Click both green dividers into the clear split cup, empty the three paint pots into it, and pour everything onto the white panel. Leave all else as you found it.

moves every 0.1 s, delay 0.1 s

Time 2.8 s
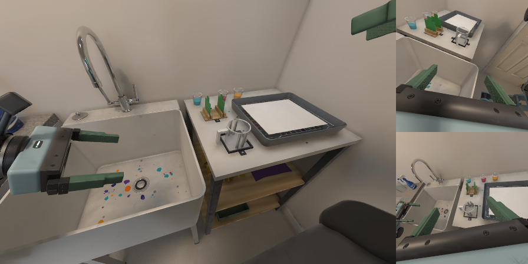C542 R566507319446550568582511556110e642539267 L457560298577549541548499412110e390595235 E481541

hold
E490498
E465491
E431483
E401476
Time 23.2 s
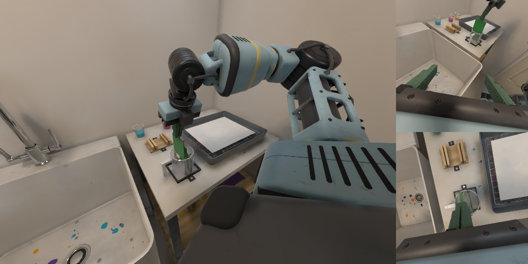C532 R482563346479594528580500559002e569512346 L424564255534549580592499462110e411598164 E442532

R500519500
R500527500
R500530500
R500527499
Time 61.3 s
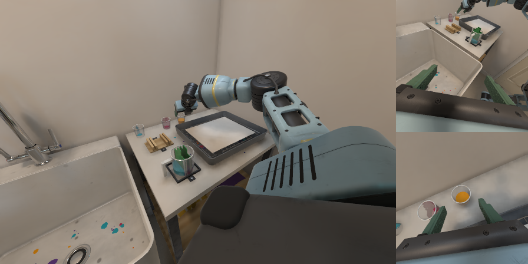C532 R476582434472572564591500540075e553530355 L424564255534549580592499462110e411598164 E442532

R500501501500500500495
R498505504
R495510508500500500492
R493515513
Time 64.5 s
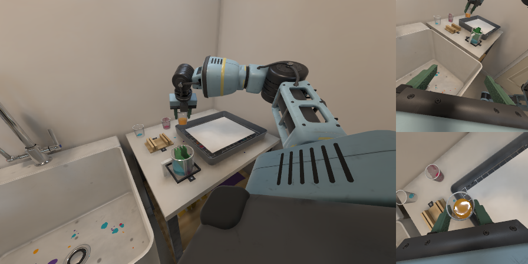C532 R481571396488591541598504519050e561523352 L424564255534549580592499462110e411598164 E442532

R510492447488507498500
R510491446488507497500
R509491446489507497500e504497498
R509490446489507498500
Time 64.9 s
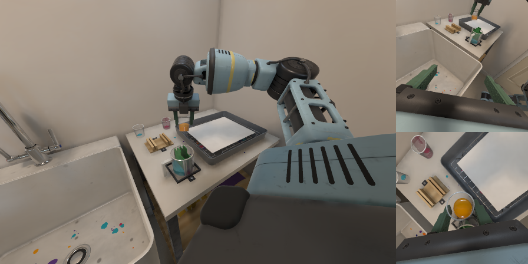C532 R485567373494596526600504509050e564520350 L424564255534549580592499462110e411598164 E442532

R510492446488507498500
R510493447488507498500
R508497454490506498500
R506502461492505498500
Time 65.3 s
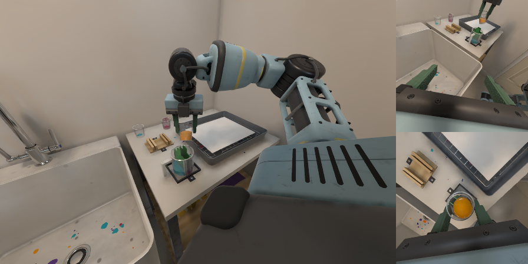C532 R489564351498599512600502499050e566519349 L424564255534549580592499462110e411598164 E442532

R505510470493503498500
R503516479495502499500
R502518489
R501517496498501500500
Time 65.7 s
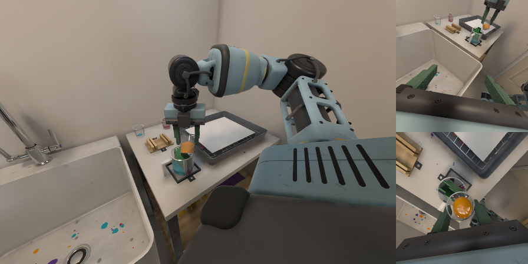C532 R491570340500600504600500494050e567519349 L424564255534549580592499462110e411598164 E442532

R500511499
hold
hold
hold
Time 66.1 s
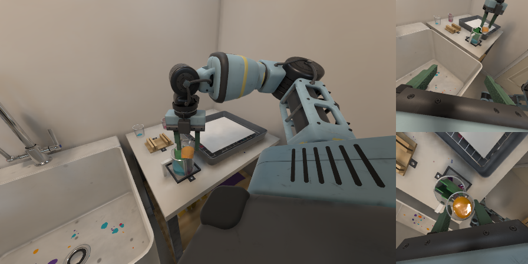C532 R491572339500600503600500494050e567520350 L424564255534549580592499462110e411598164 E442532

hold
hold
hold
hold
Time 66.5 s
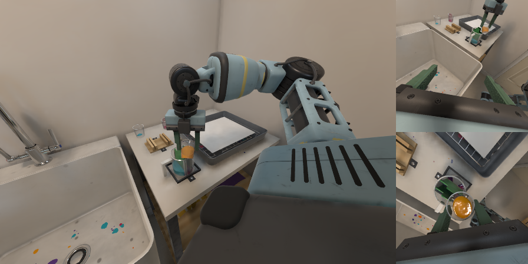C532 R491572339500600503600500494050e567520350 L424564255534549580592499462110e411598164 E442532

hold
hold
hold
R500500500497500500500
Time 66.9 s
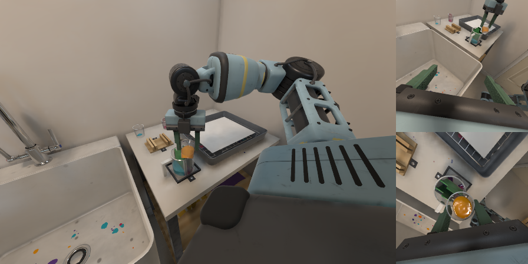C532 R491572339500600503600500494050e567520350 L424564255534549580592499462110e411598164 E442532

R500500500492500501500
R500500500488500501500
R501500500486500501500
R500499500485500501500
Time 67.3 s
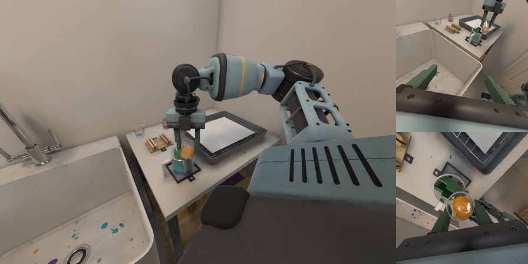C532 R491572339499600490600500494050e568522350 L424564255534549580592499462110e411598164 E442532

R500499500484500501500
R500499500485500501500
R500499501487500501500
R500498501487500501500
